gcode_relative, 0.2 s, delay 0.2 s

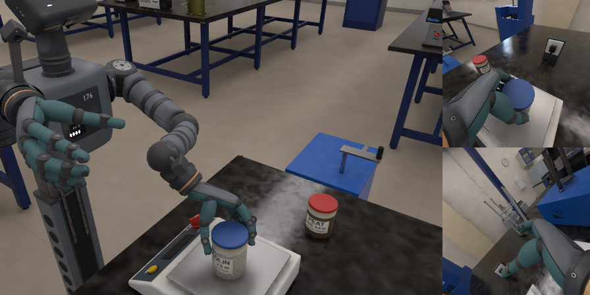R 530 -251 1359, 88 43 -21, 46 -88 9, 96, tips 15 -12 123, 21 106 124, 4 106 125, -13 107 122, -28 104 102. L 607 -53 1050, 44 -36 -82, -63 -78 0, 75, tips 16 -2 125, 21 -92 126, 4 -93 125, -13 -88 122, -27 -88 109. Camera 889 -500 1594, -48 71 -52, 83 56 0

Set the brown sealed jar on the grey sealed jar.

T2 G91 G1 X0.0 Y0.0 Z0.0 A0.0 B0.0 C0.0 S93.6
T2 M100 (index) 0.0 -1.3 0.2
T2 M100 (ring) 0.0 -1.9 0.2
